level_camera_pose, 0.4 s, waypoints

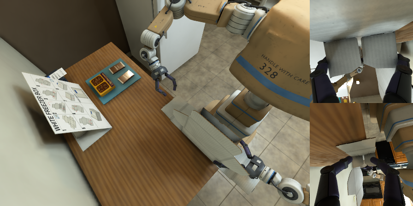R 27 678 417, 45 64 -62, 87 -15 47, 44, tips 0 -31 146, 0 30 147. L 277 703 105, -64 39 66, -75 -11 -66, 126, tips 0 87 137, 0 -83 140. Base. Camera 1574, -7 89 45, 100 8 0
R507670354545564438587485547044t500500500i500500500 L569676276436539566425489434126t500500500i500500500 B500500500

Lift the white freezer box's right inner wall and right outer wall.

R523676363536548420592497539045 L569676276436538566426488434126t500496502i500508504
